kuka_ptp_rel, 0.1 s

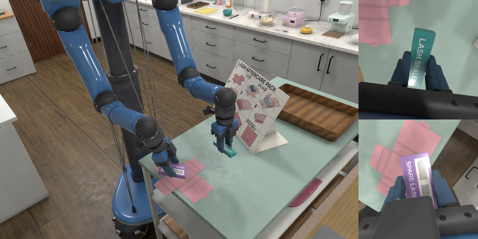R joints -13 28 76 18 -97 -38, 602 -28 132, 6 32 -95, 82 -56 -14, 51. L joints -3 32 76 0 -108 11, 617 189 150, 0 0 -100, -13 99 0, 29. Torso joints 785. Base. Camera 1329 -286 897, -75 31 -58, 43 90 -8

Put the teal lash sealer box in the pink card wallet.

R: PTP_REL {A1 0.75, A2 -1.74, A3 1.45, A4 1.04, A5 -0.85, A6 -4.95}
R: GRIP(47.0)
L: PTP_REL {A1 -1.65, A2 -1.08, A3 1.09, A4 -0.10, A5 -0.07, A6 -5.54}
L: GRIP(25.2)
